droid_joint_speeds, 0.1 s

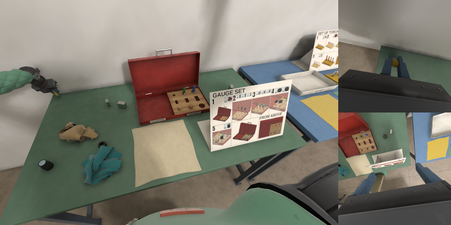R joints 164 68 -140 91 -66 111 -164, 625 -636 649, 0 0 -100, 0 -100 0, 110. L joints 83 48 -105 62 87 -46 19, 1021 535 44, 42 0 -91, 0 -100 0, 15. Torso joints 758. Base. Head -14 49. Camera 139 -21 664, 63 -16 -76, -25 -97 0

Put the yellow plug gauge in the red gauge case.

[0.00, 0.00, 0.00, 0.00, 0.00, 0.00, 0.00, 0.00, 0.03, 0.03, 0.00, 0.05, -0.02, -0.02, 0.03, 0.91, 0.001, 0.000, 0.000, 0.00, 0.00, 0.00]
